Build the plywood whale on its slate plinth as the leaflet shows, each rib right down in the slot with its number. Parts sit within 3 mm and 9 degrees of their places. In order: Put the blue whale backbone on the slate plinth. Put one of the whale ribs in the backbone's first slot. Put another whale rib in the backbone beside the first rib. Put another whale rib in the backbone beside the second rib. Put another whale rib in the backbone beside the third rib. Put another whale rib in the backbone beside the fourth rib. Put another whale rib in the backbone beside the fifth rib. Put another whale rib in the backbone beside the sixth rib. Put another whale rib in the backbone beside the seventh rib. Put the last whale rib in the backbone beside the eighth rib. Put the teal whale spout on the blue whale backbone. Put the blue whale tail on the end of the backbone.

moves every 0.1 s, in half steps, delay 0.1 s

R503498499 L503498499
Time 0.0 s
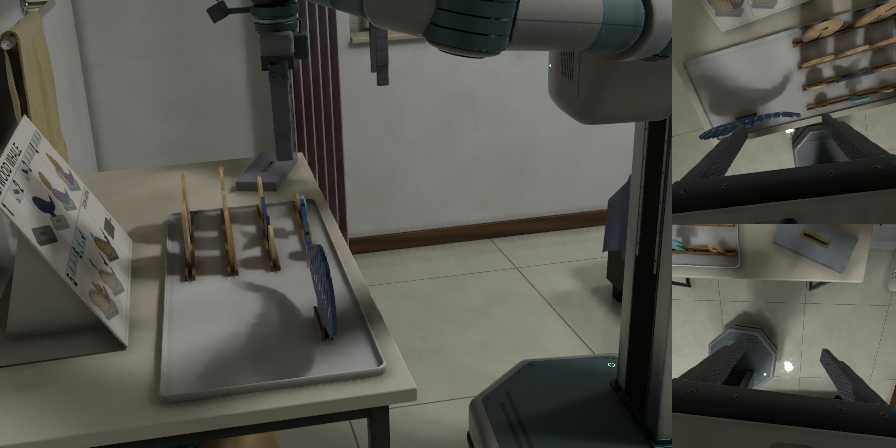C521 R517592713500600500495500600128e545536792 L475586570500600500494500600128e538530514

B501501505
B505504518
B509509535
B513513550
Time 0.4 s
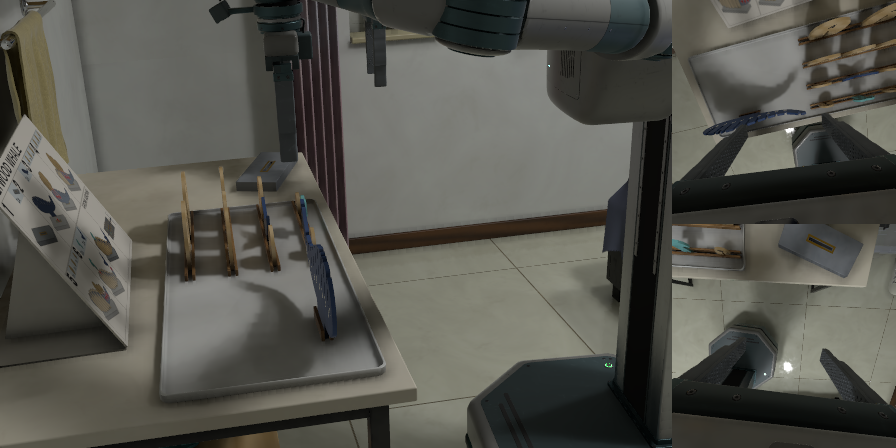C521 R514592708500600499491501600128e541536789 L477586564500600499491501600128e540530512

B516515561
B517516566
B517516566
B515515561
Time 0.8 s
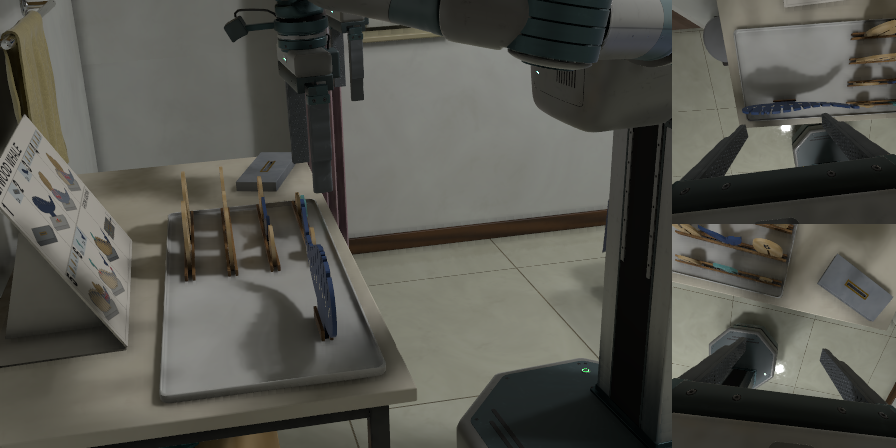C521 R498592678500600500473500596128e513536765 L488587529501600500473500596128e559530492

B513513551
B509509536
B505504518
hold
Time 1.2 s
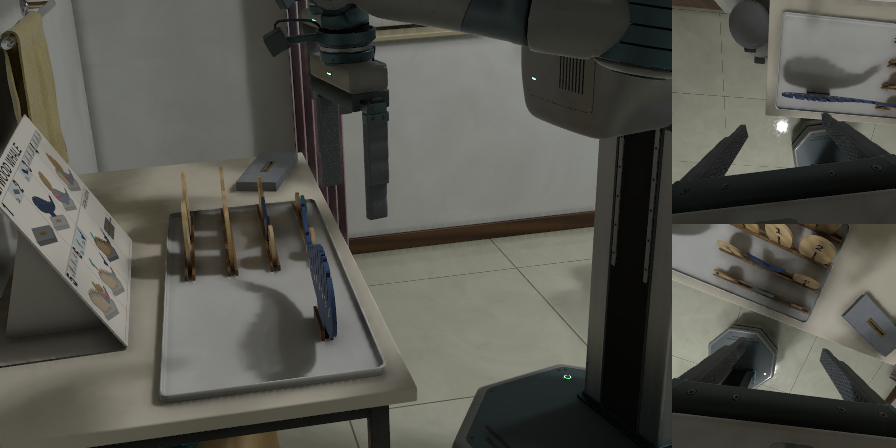C521 R491592654500600500461500592128e491536740 L501587506500600501460500592128e579530477

hold
hold
hold
hold
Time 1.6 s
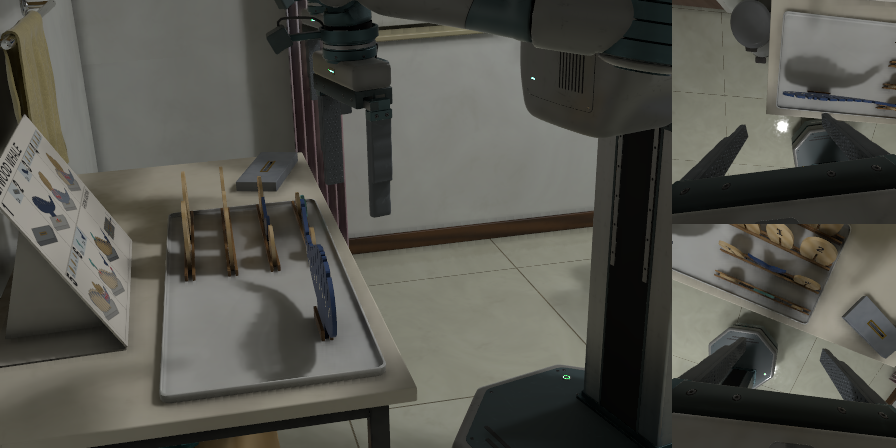C521 R491592655500600500460500592128e490536739 L501586507500600500460500592128e579530476

hold
hold
R502502478500510500460 L534500497
R501504452500522500460 L568502491
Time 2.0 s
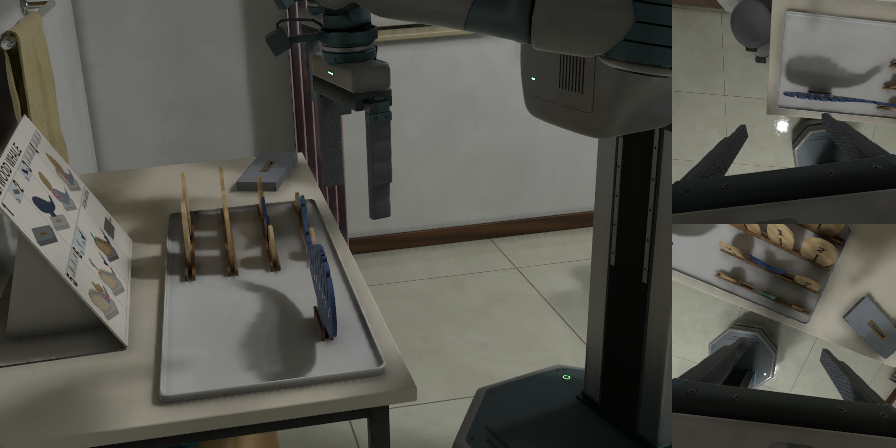C521 R491592655500600500461500592128e490536739 L501586506500600500460500592128e579530476

R498508420500534500460 L605504483
R501508401500542500460 L626506479
R501510389500546500460 L636506478
R500512386500548500479e452488381 L642506479e624512464
